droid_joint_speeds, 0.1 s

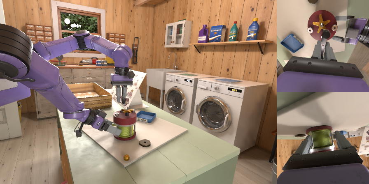R joints 100 -14 50 89 10 53 -76, 492 203 51, 66 49 -56, -60 80 0, 79. L joints 125 48 51 100 84 91 -50, 515 253 181, -1 1 -100, -90 -44 1, 16. Torso joints 684. Base. Camera 651 -467 394, -7 97 -23, 100 8 4

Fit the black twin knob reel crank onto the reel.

[0.00, -0.01, 0.00, -0.01, 0.01, 0.00, -0.01, 0.25, -0.25, -0.24, 0.10, -0.27, 0.06, -0.14, 0.53, 1.00, 0.000, 0.000, 0.000, 0.00]
